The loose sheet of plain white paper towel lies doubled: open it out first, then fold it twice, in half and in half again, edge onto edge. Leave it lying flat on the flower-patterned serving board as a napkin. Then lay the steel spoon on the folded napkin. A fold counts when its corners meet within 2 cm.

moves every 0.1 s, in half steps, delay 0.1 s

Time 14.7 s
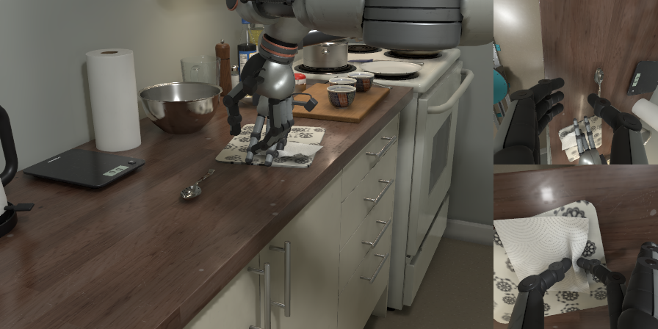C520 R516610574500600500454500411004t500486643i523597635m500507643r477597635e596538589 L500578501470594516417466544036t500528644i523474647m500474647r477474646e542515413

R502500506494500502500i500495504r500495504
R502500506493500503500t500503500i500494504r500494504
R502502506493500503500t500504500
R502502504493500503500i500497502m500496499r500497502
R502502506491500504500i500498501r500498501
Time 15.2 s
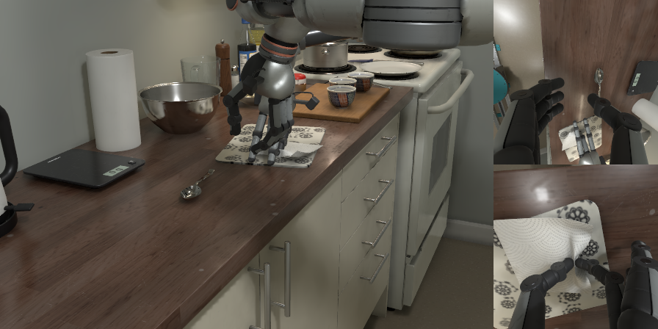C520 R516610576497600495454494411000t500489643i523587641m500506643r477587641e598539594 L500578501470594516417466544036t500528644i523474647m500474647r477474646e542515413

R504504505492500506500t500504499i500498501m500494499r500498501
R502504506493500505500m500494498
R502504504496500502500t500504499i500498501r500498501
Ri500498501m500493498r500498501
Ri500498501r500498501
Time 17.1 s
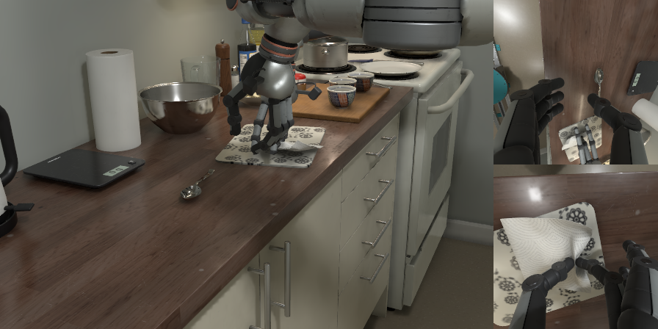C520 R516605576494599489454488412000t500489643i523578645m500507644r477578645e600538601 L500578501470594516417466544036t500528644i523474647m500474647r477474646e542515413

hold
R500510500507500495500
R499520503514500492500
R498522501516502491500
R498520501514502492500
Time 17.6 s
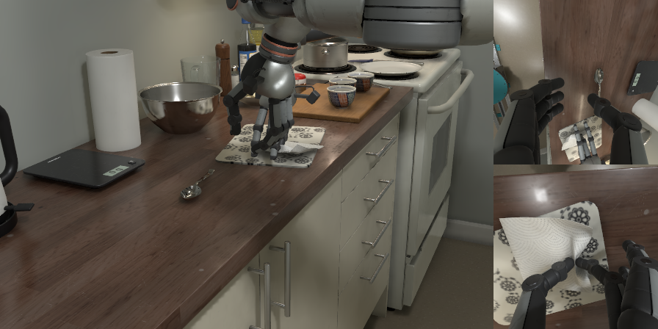C520 R516608576498600495454495411000t500489643i523578645m500507644r477578645e598538596 L500578501470594516417466544036t500528644i523474647m500474647r477474646e542515413

R500512500509500496500
hold
hold
hold
hold
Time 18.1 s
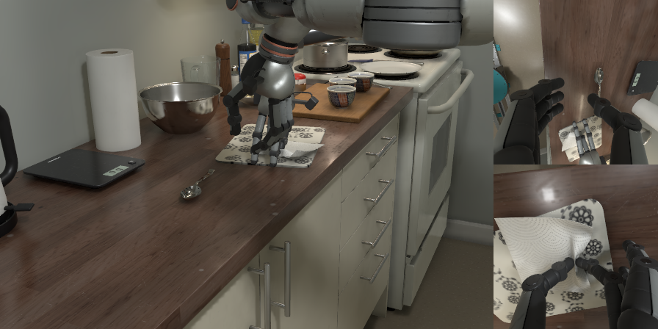C520 R516610577501600501453501412000t500489643i523578645m500507644r477578645e597538591 L500578501470594516417466544036t500528644i523474647m500474647r477474646e542515413

R498502496
R498502494
R497500493t500503499i500507497m500496499r500507497
R497500493t500498501i500517491m500503501r500517491
R498502494t500493501i500519489m500509502r500519489
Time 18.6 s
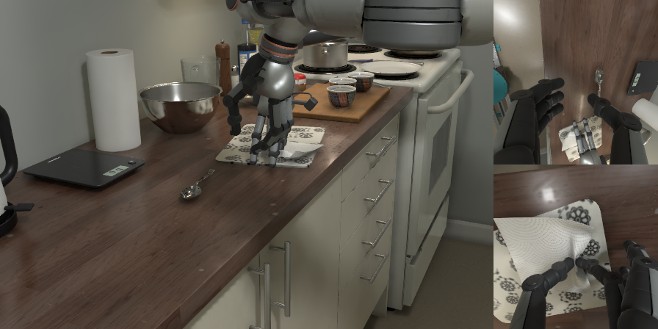C520 R516610575501600501454501411000t500489644i523581644m500507644r477581644e596538589 L500578501470594516417466544036t500528644i523474647m500474647r477474646e542515413

R496504495t500495501i500517488m500509502r500517488
R496504495t500489501i500511491m500511502r500511491
R498504494t500489501i500504496r500504496
Rt500490501i500504496m500506500r500504496
Rt500492501i500504496m500505501r500504496
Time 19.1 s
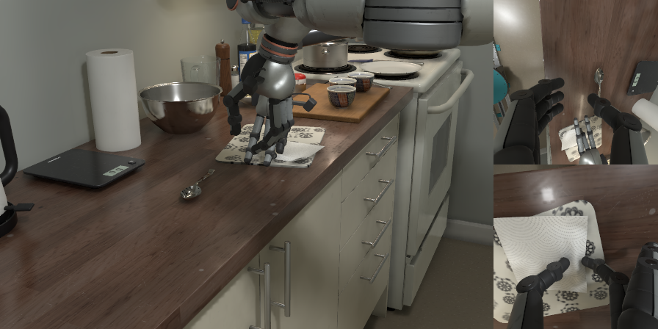C520 R515610574500600501453501412019t500480644i523599633m500517646r477599633e595538587 L500578501470594516417466544036t500528644i523474647m500474647r477474646e542515413

Ri500504496r500504496
hold
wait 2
Rt500499502
R501504502494500502500i500506494r500504496
R501502502491500504500t500500501i500505496m500499500r500505496
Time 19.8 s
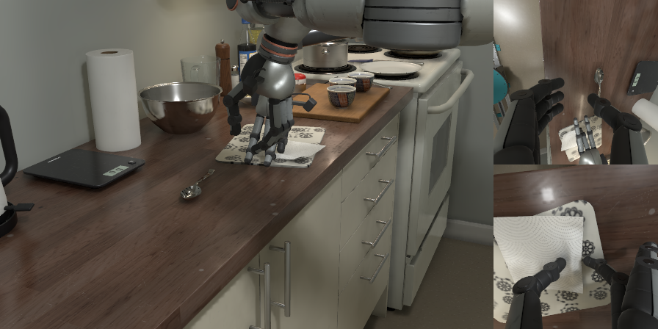C520 R515610574500600501453501412026t500476645i523598633m500520646r477598633e595538587 L500578501470594516417466544036t500528644i523474647m500474647r477474646e542515413

R502504506493500503500t500502499m500497499
R502504506t500505498i500502498m500492497r500503497
R502504504t500505500i500502498m500497500r500503497
R502504504t500503499i500500499m500497499r500501499
R502502504t500500501i500501499m500501502r500504497
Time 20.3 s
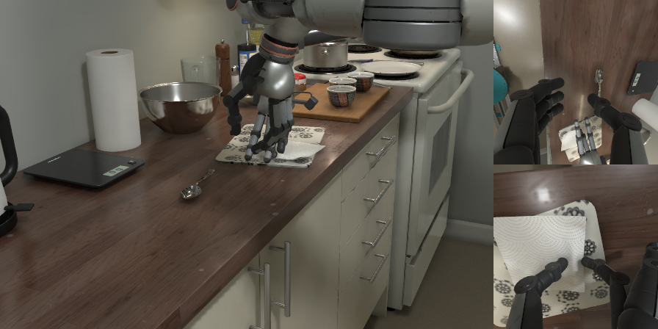C520 R516610575498600497454497412018t500479644i523601630m500515645r477599632e597538591 L500578501470594516417466544036t500528644i523474647m500474647r477474646e542515413

R502502504498500501500t500501501m500501501
Rt500501500i500500501m500497499r500502498
Rt500505499i500495504m500490497r500498502
Rt500507498i500494505m500487495r500494505
Ri500491507r500494505
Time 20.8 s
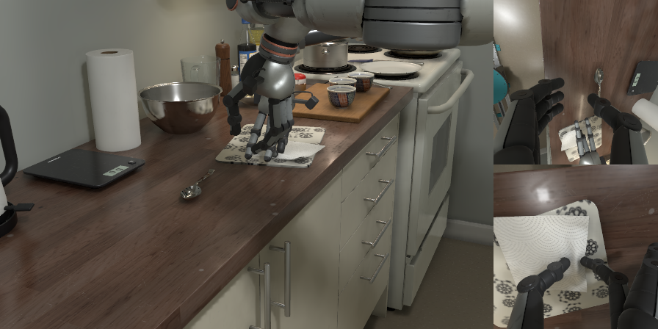C520 R516610575498600496453496412013t500483644i523602630m500513645r477601630e597538593 L500578501470594516417466544036t500528644i523474647m500474647r477474646e542515413

Rt500506498i500494504m500493497r500494505
Rt500504499i500497502m500497500r500494505
Rt500502500i500499500m500500501r500493505
Rt500500501i500503498m500502502r500496503
Ri500505496m500503502r500499500
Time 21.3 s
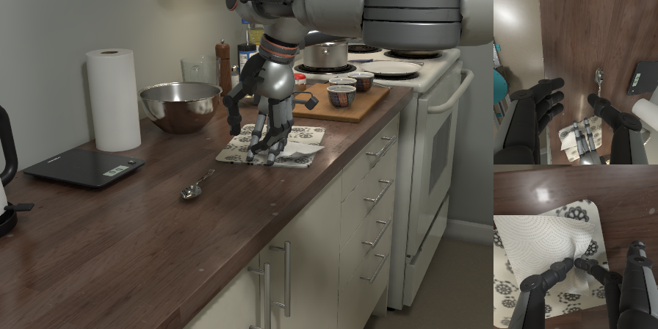C520 R516610575498600496453496412000t500488643i523587641m500505643r477592638e597539593 L500578501470594516417466544036t500528644i523474647m500474647r477474646e542515413

Rt500499501i500508494r500502498
Ri500509494r500504497
Ri500510493m500502501r500508494
Ri500510492r500510492
Rt500498501m500503501
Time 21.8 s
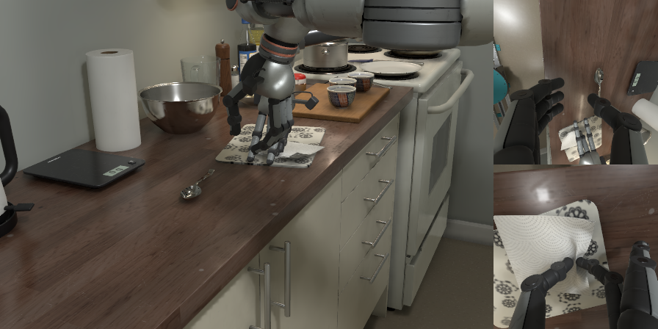C520 R516610575498600496453496412003t500487644i523592638m500508645r477592638e597539593 L500578501470594516417466544036t500528644i523474647m500474647r477474646e542515413

R500498500t500496501i500506495m500505501r500507494
Rt500495501i500508493m500507501
Ri500507494
Ri500504496r500506495
Ri500504496
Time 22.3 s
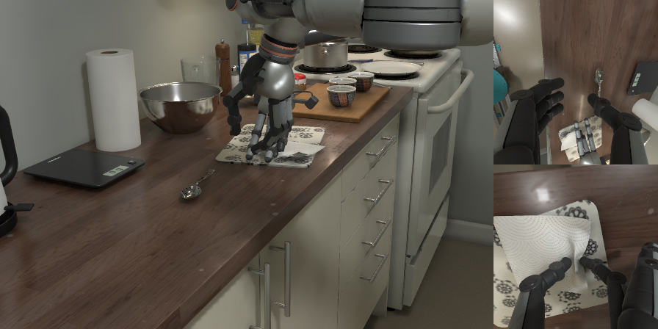C520 R516610575498600496453496412013t500484645i523599632m500514646r477597634e597538593 L500578501470594516417466544036t500528644i523474647m500474647r477474646e542515413

hold
Rt500499500i500504496
R500498500t500496500m500502500
R498488496t500490500m500508500
R501478491498500501500
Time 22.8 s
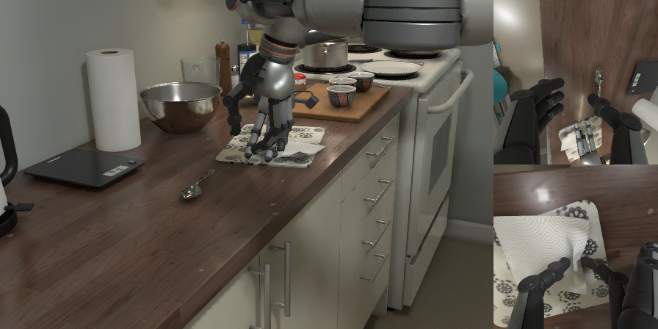C520 R516609575498600496453496412018t500481645i523599632m500517647r477602629e597538593 L500578501470594516417466544036t500528644i523474647m500474647r477474646e542515413

R511478485491500504500t500494500
R523486484482500510500
R536492483477500512500
R542494480473500513500
R535498481477500512500
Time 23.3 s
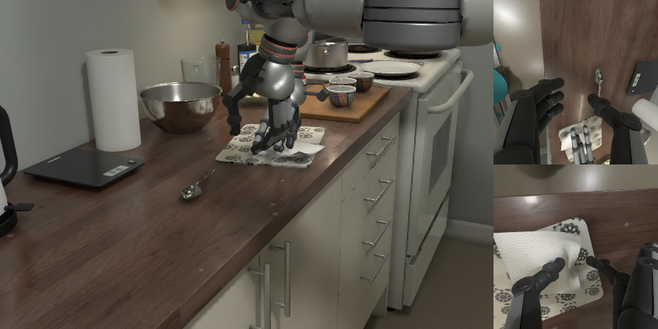C520 R521605570491598483454481413032t500474645i523599632m500524647r477602629e603539606 L500578501470594516417466544036t500528644i523474647m500474647r477474646e542515413

R526502485482500508500
R514510492
R506516498496500502500
R502514499
R500506500
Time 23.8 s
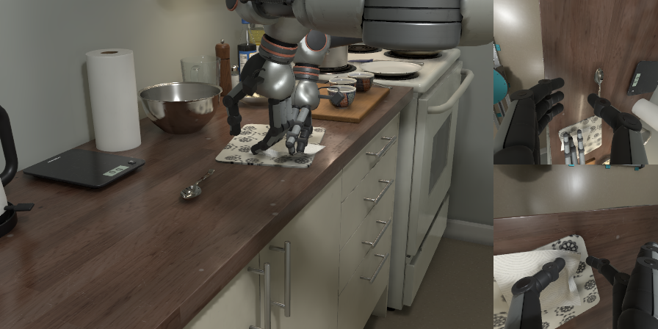C520 R526607568485595473456469416032t500474645i523599632m500524647r477602629e610544616 L500578501470594516417466544036t500528644i523474647m500474647r477474646e542515413

hold
hold
hold
R500502500
hold
R500504500
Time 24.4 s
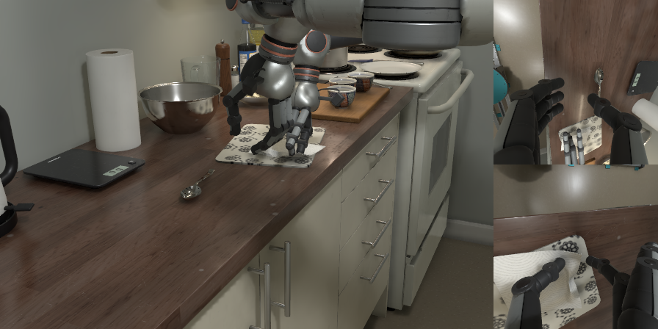C520 R526608568485595473456469416032t500474645i523599632m500524647r477602629e610545616 L500578501470594516417466544036t500528644i523474647m500474647r477474646e542515413

hold
R500502500
R500502500
hold
hold
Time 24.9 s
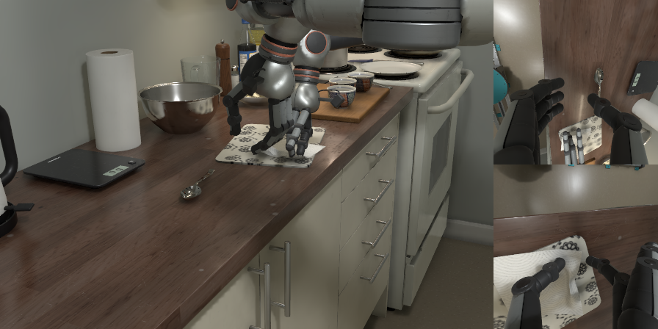C520 R526608568485595473456469416032t500474645i523599632m500524647r477602629e610545616 L500578501470594516417466544036t500528644i523474647m500474647r477474646e542515413

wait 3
Rt500502500i500504497m500498500
R501502502496500502500t500501500i500503497
R502502506491500504500i500502498r500499501
R503502507491500504500t500503500i500502498m500497500r500500499
R503502507494500502500t500501500i500501500m500498499r500499500
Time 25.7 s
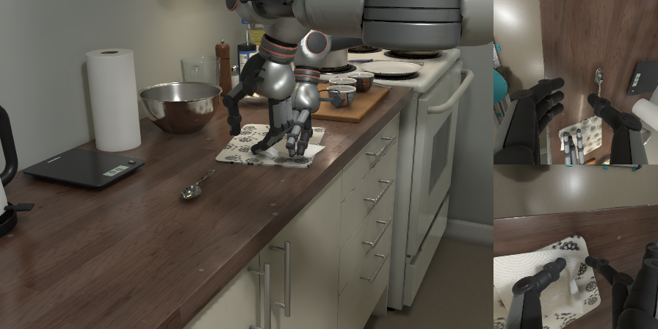C520 R526608568484594470456466417029t500476645i523601630m500522647r477602629e612546617 L500578501470594516417466544036t500528644i523474647m500474647r477474646e542515413

R502502504i500501499m500499500r500501499
R501502502m500499500
R501502502t500499500i500499501m500499500r500503497
Rt500500501i500502498m500499500r500503497
Rt500499501m500499500r500502498
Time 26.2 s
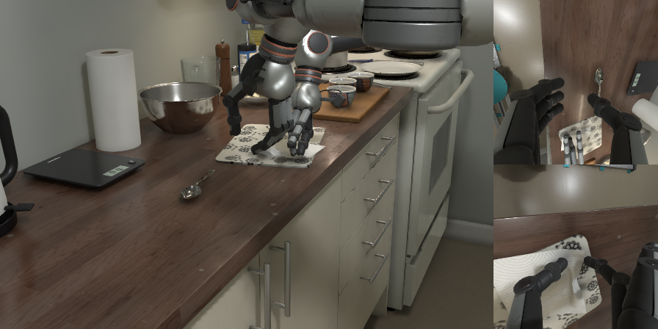C520 R527608569483593468457464418024t500478644i523600632m500520646r477600631e613547619 L500578501470594516417466544036t500528644i523474647m500474647r477474646e542515413

Ri500501499r500502498
Rt500502501i500502498m500498501r500503497
Rt500499500i500502498m500499500
Rt500500501i500503497m500500501
R500502500i500504496m500501500r500503498
R499504498502500499500t500501501i500503497m500499500r500504496
Rt500502499m500495498
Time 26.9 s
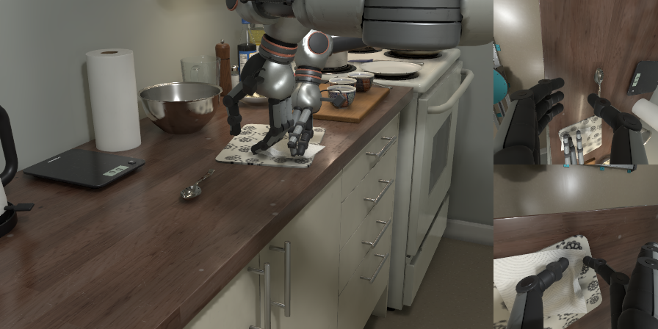C520 R527608569483593468457464418021t500480645i523599632m500519647r477599632e613547619 L500578501470594516417466544036t500528644i523474647m500474647r477474646e542515413

R499504498t500501500m500497499
R500504500t500501500m500496499r500501499
R501504502t500504499i500502498m500493498r500497503
Rt500507498i500498501m500489496r500495504
Rt500507498i500495504m500489496r500494505
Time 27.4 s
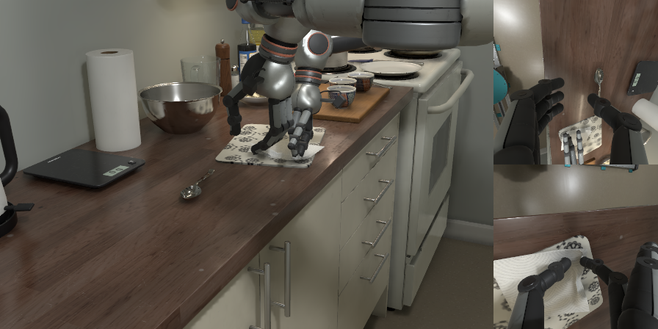C520 R527609569484593468456464417010t500484644i523598633m500512645r477601630e613547618 L500578501470594516417466544036t500528644i523474647m500474647r477474646e542515413

Ri500495504m500493498r500494505
Rt500502500i500496503m500499500r500494505
Rt500500501i500499501m500502502r500493505
Rt500499501i500501499m500504502r500493504
Rt500499501i500503498m500504502r500497502
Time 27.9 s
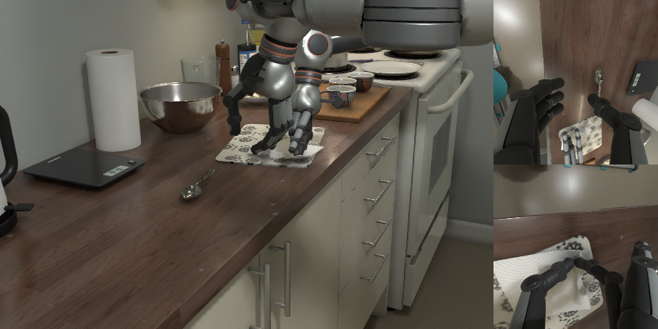C520 R527609569484593468456464417000t500489643i523591639m500506643r477592638e613547618 L500578501470594516417466544036t500528644i523474647m500474647r477474646e542515413

Rt500499501i500505496
Rt500499501i500506495m500502501r500504498
Rt500499501i500506495m500502501r500505497
Rt500499501i500506495m500502501r500505496
R500496500i500507494r500505496
R500492500r500505496
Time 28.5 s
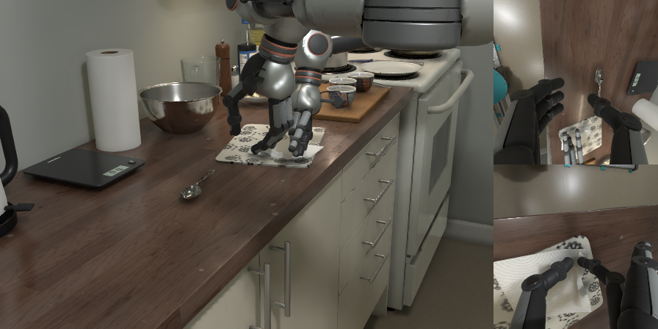C520 R527609569484593468456464417005t500487644i523594637m500511646r477594636e613547618 L500578501470594516417466544036t500528644i523474647m500474647r477474646e542515413

R500488500i500506495
R500488500i500506495r500506495
R501492502t500496500i500504497m500505501r500504496
Ri500504497r500504496
R500500500i500504497
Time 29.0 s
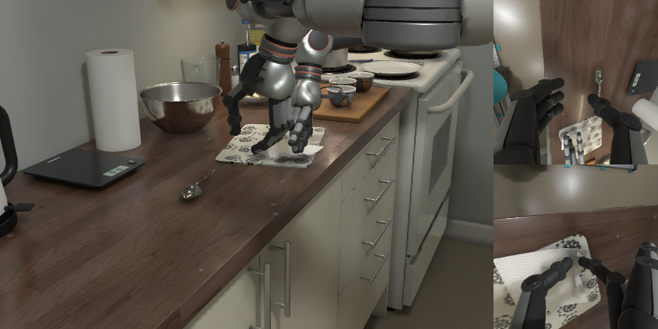C520 R527607569483593468457464417009t500486645i523597634m500513646r477599632e613546619 L500578501470594516417466544036t500528644i523474647m500474647r477474646e542515413

Ri500504496r500502498
Ri500504496
R500496500t500497500i500503497m500503500
R500486500502498499500t500497500
R499484498506490500500r500503498
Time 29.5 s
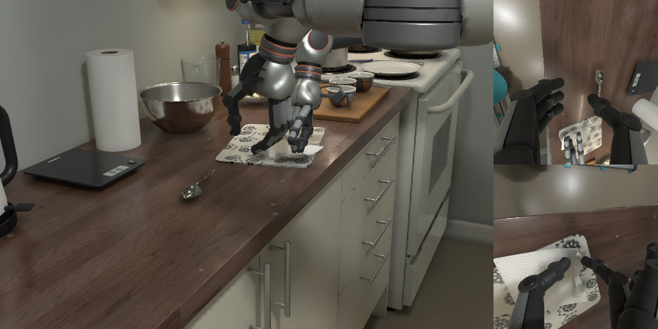C520 R527606569484594469457465417017t500482645i523602629m500517647r477597634e613546619 L500578501470594516417466544036t500528644i523474647m500474647r477474646e542515413

R498490496510482498500
R498496496514474496500r500504497
R498496496516470497500r500504496
R498496496518468497500
R498496496520468496500r500503497
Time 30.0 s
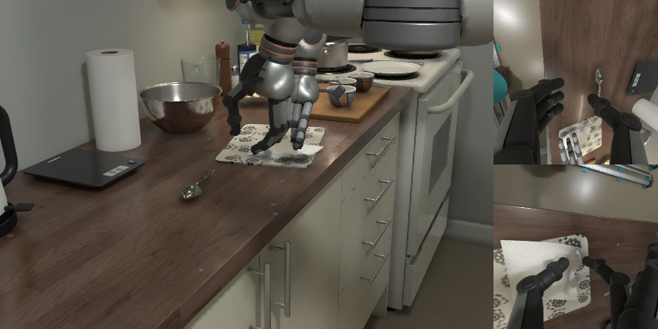C520 R527604569491597477475475406020t500480645i523602629m500518647r477600632e609542615 L500578501470594516417466544036t500528644i523474647m500474647r477474646e542515413

R500496496520468496500
R498496496518468497500
R498498496518470497500
R498500496516474497500r500504496
R499502498512480497500
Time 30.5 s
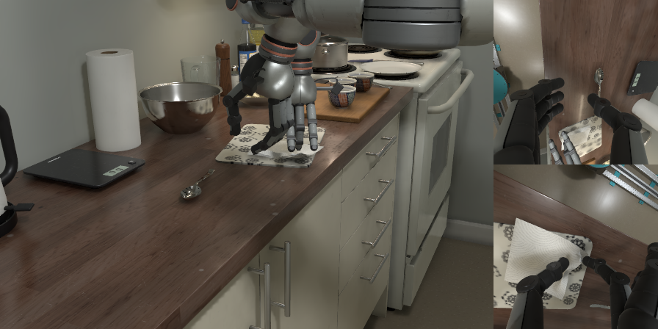C520 R527603568499600493503493400020t500480645i523602629m500518647r477600631e603536607 L500578501470594516417466544036t500528644i523474647m500474647r477474646e542515413

R501508497508488499500
R501510497
hold
hold
hold
R500504500
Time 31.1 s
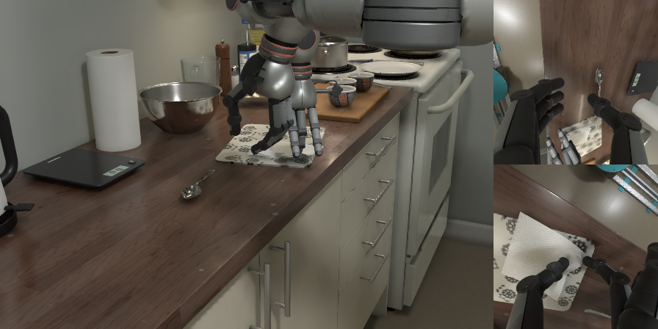C520 R527604568500600498511498401020t500480645i523602629m500518647r477600631e601536604 L500578501470594516417466544036t500528644i523474647m500474647r477474646e542515413

R500510500502498499500
R499512498
R499512498
R499512498
R502512499
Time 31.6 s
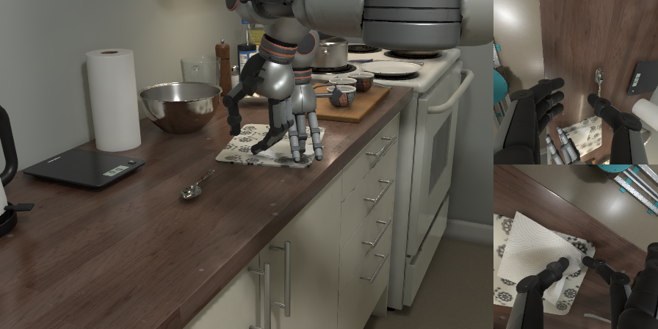C520 R527607567501600498512498401020t500480645i523602629m500518647r477600631e601537603 L500578501470594516417466544036t500528644i523474647m500474647r477474646e542515413

R502512499
R500510500
R499506498
hold
R500502500
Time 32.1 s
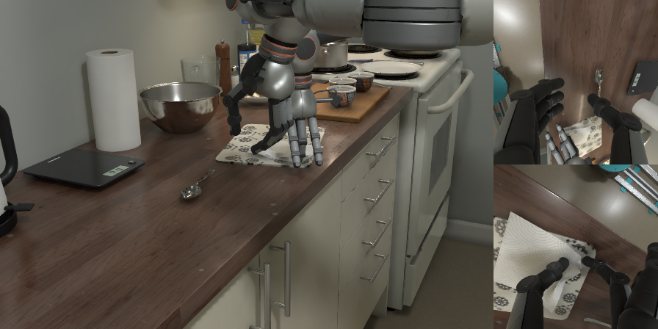C520 R527609567500600498512498401020t500480645i523602629m500518647r477600631e601538602 L500578501470594516417466544036t500528644i523474647m500474647r477474646e542515413

hold
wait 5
R500502500497500499500
R500504500496500500500
hold
R500504500
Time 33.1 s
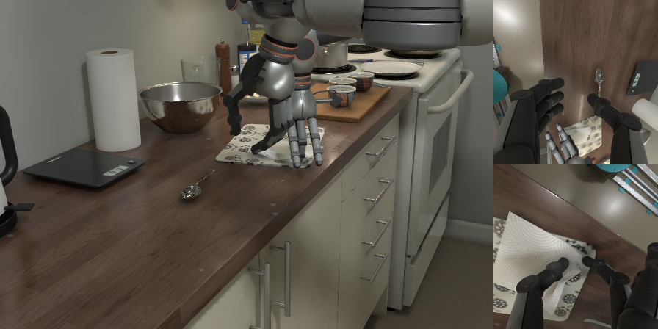C520 R527610567501600497511497401020t500480645i523602629m500518647r477600631e601539602 L500578501470594516417466544036t500528644i523474647m500474647r477474646e542515413

hold
Rt500499501
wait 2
R500502500500500500500t500501500m500497499r500502498
R499502503502500499500t500505498i500497503m500492497r500501499
Rt500508497i500494505m500487495r500497502
R500502504t500508497m500488496r500494504
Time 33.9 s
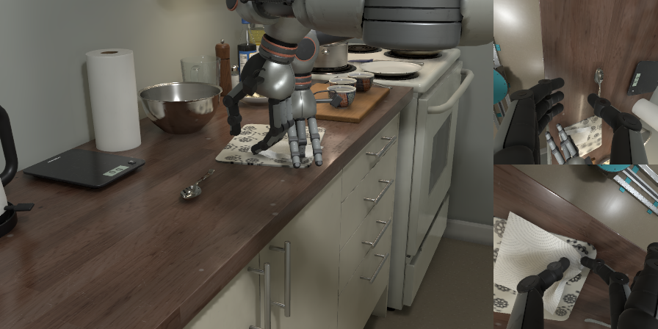C520 R527610567501600498511498401014t500482644i523602630m500514645r477599632e601539602 L500578501470594516417466544036t500528644i523474647m500474647r477474646e542515413

R500502504498500501500i500494505r500494505
R500500504496500500500t500504499i500494505r500496503
R500500506493500499500t500504500i500493505m500497500r500498501
R499500507491500499500i500493505
R499500507491500499500i500494504m500496499
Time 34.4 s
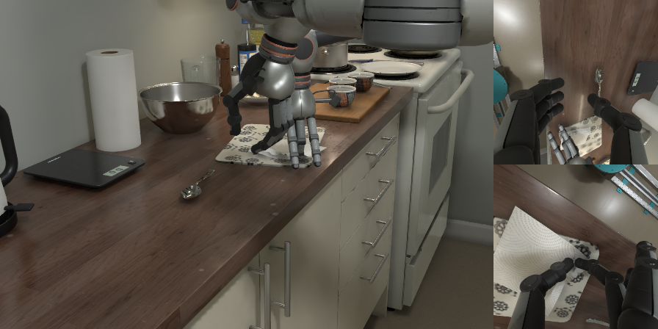C520 R527610569501600494511494401000t500488643i523592638m500506643r477588641e602539603 L500578501470594516417466544036t500528644i523474647m500474647r477474646e542515413

R499502507491500499500t500505499i500494504m500495499r500502499
R500504506493500499500m500494498
R500504504496500500500
Rt500505498i500499500
R500506500
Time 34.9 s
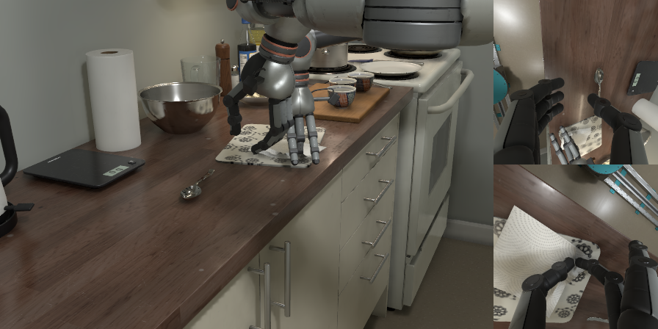C520 R526610570501599488511488401000t500489643i523585642m500507644r477588641e603541605 L500578501470594516417466544036t500528644i523474647m500474647r477474646e542515413

hold
Ri500497501
Ri500496502
Ri500495502
Ri500495502
hold
R501500502501500502500
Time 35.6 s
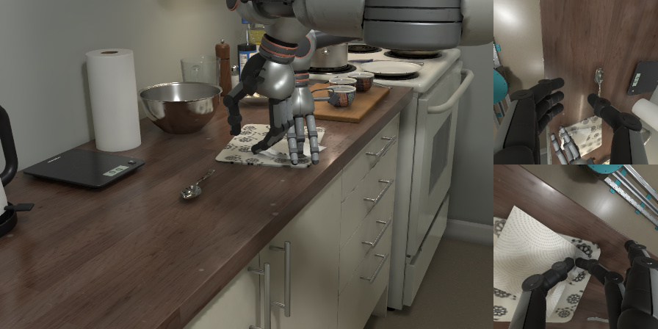C520 R526610570501599488511488401000t500489643i523579644m500507644r477589640e603541605 L500578501470594516417466544036t500528644i523474647m500474647r477474646e542515413

R503492501504500509500
R504480500510502518500
R507468501514504522500
R510464502515506526500
R513466505516508528500
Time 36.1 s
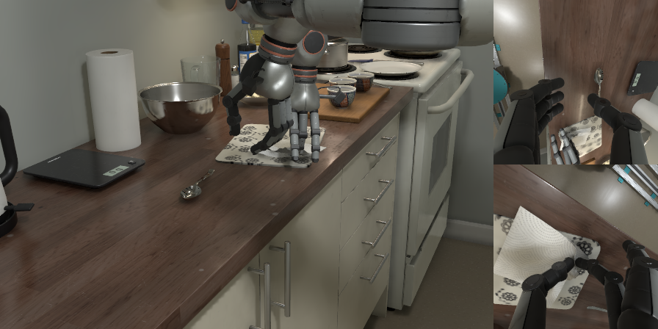C520 R527606570490599494511496401000t500489643i523578645m500506644r477589640e606537612 L500578501470594516417466544036t500528644i523474647m500474647r477474646e542515413

R512468508515512526500
R513468510513514525500m500493497
R514470512513516525500
R514470514512518523500
R514476512510516520500
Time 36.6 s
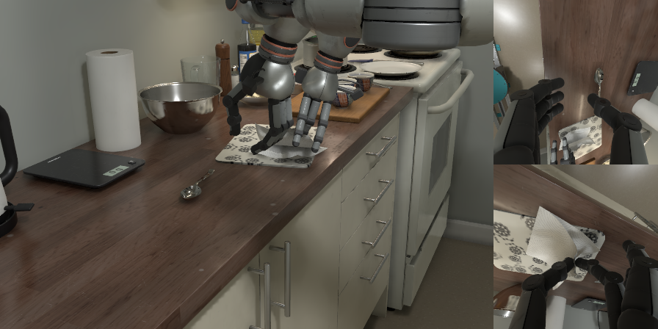C520 R530597573465593511498511401000t500489643i523578645m500506644r477589640e611529621 L500578501470594516417466544036t500528644i523474647m500474647r477474646e542515413

R510482509508512514500
R505490507506508508500
R502496504
R500500500500502500500
R500500500
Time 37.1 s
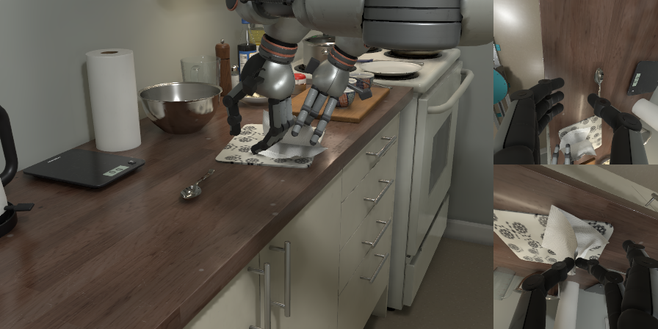C520 R532593575456587520487516402000t500489643i523578645m500506644r477589640e613525624 L500578501470594516417466544036t500528644i523474647m500474647r477474646e542515413

hold
R503498503502502504500
R507494506501506508500
R511488511500512515500
R516482513500518522500
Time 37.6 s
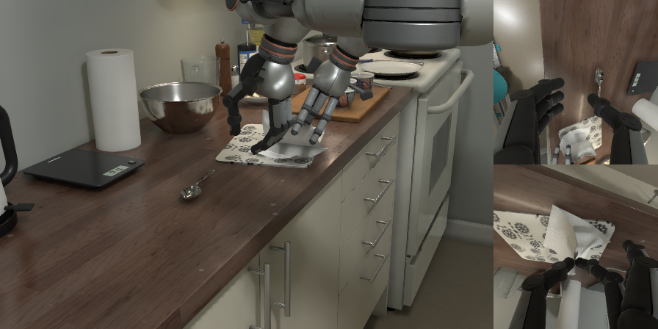C520 R533592576454586522484516403000t500489643i523578645m500506644r477589640e613525625 L500578501470594516417466544036t500528644i523474647m500474647r477474646e542515413

R521480519499522524500
R523482525497524523500
R526484530491524521500e533518532
R527488532491526519500e535536531
R527492534490528517500e537564526
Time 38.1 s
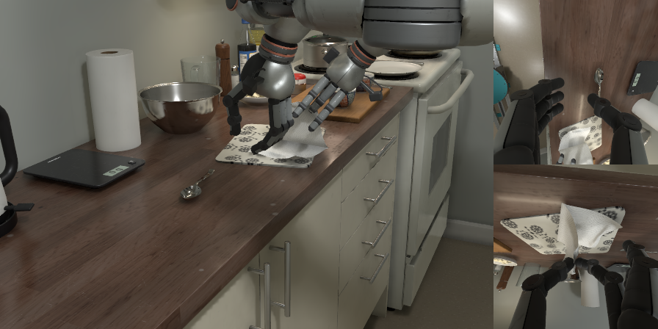C520 R538587582442576529462507408000t500489643i523578645m500506644r477589640e620526631 L500578501470594516417466544036t500528644i523474647m500474647r477474646e542515413

R527494534487528516500e547594524
R525496535485526515500e555606518
R527502539484526513500e556604509
R527508539482526510500e555598501
R525510535480524509500e554590495
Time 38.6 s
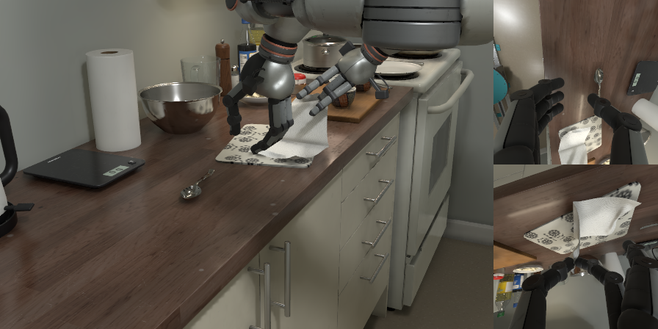C520 R545585592440572534441488420000t500489643i523578645m500506644r477589640e633549637 L500578501470594516417466544036t500528644i523474647m500474647r477474646e542515413

R521510530482520508500e547572493
R518510523487516505500e536554492
R510508513493510503500e521532493
Re509514496
hold
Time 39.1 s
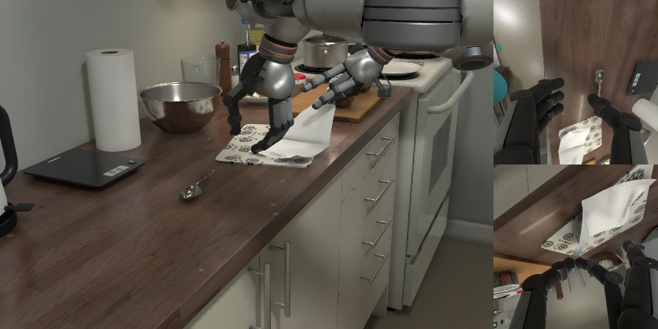C520 R551588599442574534429474434000t500489643i523578645m500506644r477589640e644566635 L500578501470594516417466544036t500528644i523474647m500474647r477474646e542515413

hold
hold
hold
hold
R511504506492498501500
R525508513484496503500
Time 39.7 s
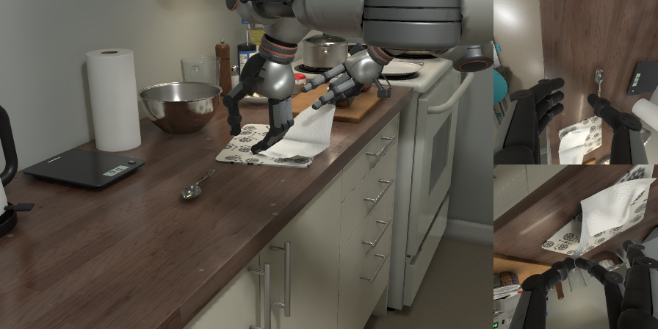C520 R551588599441574533429473434000t500489643i523578645m500507644r477589640e644566635 L500578501470594516417466544036t500528644i523474647m500474647r477474646e542515413

R535514522476496504500
R541520524470498506500
R540526522470502511500e590530512
R536530519469506513500e592546498
R533534517468506511500e589544491
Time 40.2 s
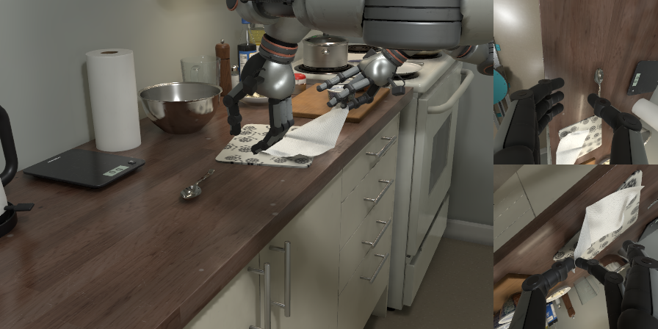C520 R561593604436576514432454443000t500489643i523578645m500506644r477589640e662570640 L500578501470594516417466544036t500528644i523474647m500474647r477474646e542515413

R532536515468506511500e587534490
R530538514468506511500e584532484
R527538513468504511500e577534476
R523536508472502510500e566534470
R519534505475502508500e553536467
